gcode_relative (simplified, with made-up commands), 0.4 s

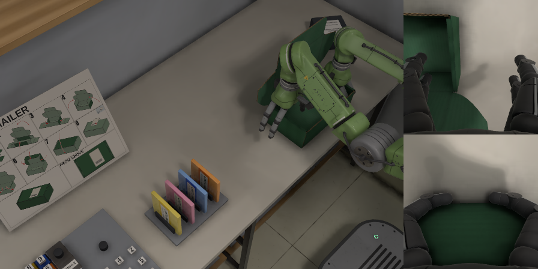R 529 -124 0, 0 1 -100, -100 -3 0, 48, tips 19 -32 131, 18 32 131, -18 33 130, -18 -32 130. L 521 160 120, 0 0 -100, -2 100 0, 126, tips 19 74 147, 18 -74 147, -18 -74 146, -18 74 147. Base. Camera 23 961 1237, 44 -41 -80, -68 -73 0

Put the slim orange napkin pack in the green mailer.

T1 G91 G1 X0.0 Y0.0 Z0.0 A0.0 B0.0 C0.0 S48.2
T1 M100 (middle) 0.0 -0.9 -0.2
T2 G91 G1 X1.3 Y9.4 Z22.6 A0.0 B0.0 C0.0 S101.7
T2 M100 (thumb) 0.0 -15.0 0.3
T2 M100 (index) 0.0 16.8 0.5
T2 M100 (middle) 0.0 18.0 0.5
T2 M100 (ring) 0.0 -16.9 1.0
